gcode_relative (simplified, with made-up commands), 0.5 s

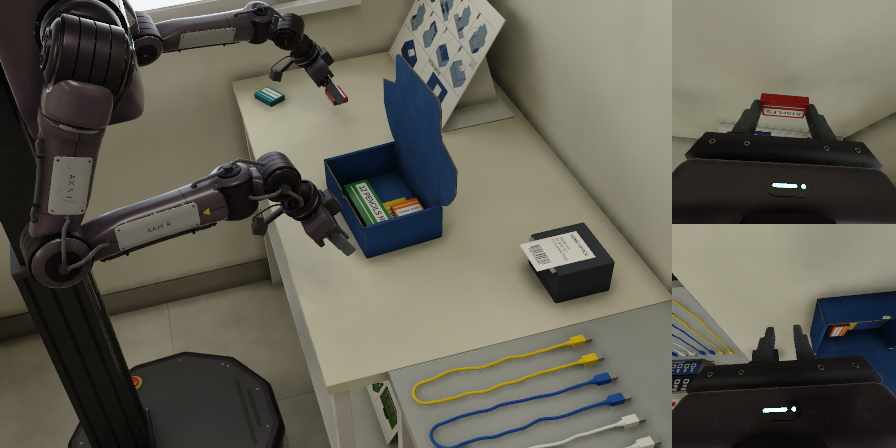R 411 -206 135, 50 0 -87, 0 100 0, 26. L 586 405 71, 46 2 -89, -4 100 0, 64. Base. Camera 127 -1262 1099, 19 74 -64, 95 -31 -8

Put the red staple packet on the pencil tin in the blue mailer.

T1 G91 G1 X-0.2 Y-0.2 Z0.1
T2 G91 G1 X-12.0 Y-88.0 Z42.4 A0.0 B-0.1 C-0.5 S52.8
